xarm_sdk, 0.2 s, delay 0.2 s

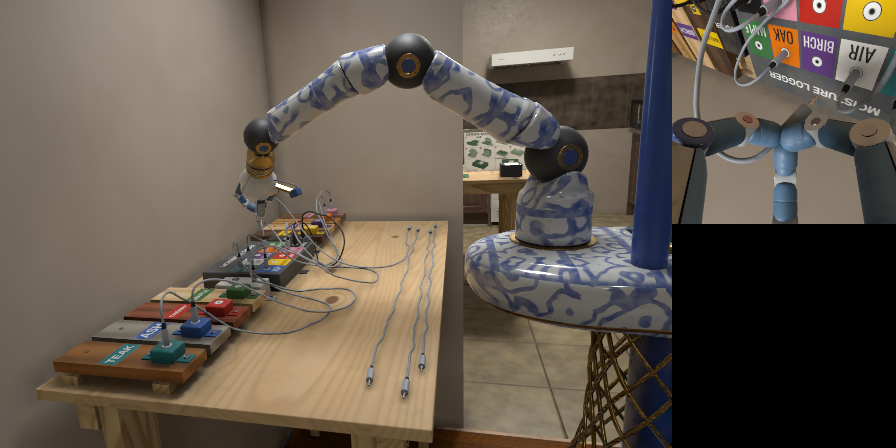R 724 -69 173, 36 -57 -74, 57 76 -30, 1, tips 0 -10 133, 5 3 131, -8 6 134. Base. Camera 248 988 395, 25 -94 -23, -97 -24 -6
arm.set_servo_cartesian([724.2, -69.4, 173.3, -157.7, 36.9, 157.1])
arm.set_gripper_position(6)
arm.move_thumb(0.0, -9.7, 133.4)
arm.move_index(5.3, 2.8, 130.6)
arm.move_middle(-7.7, 6.0, 134.1)
base.move(0.0, 0.0, 0.0)

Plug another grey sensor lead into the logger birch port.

arm.set_servo_cartesian([747.1, -99.9, 129.7, -151.5, 41.2, 162.9])
arm.set_gripper_position(0)
arm.move_thumb(0.0, -3.7, 129.3)
arm.move_index(1.4, 0.8, 128.5)
arm.move_middle(0.0, 0.2, 127.7)
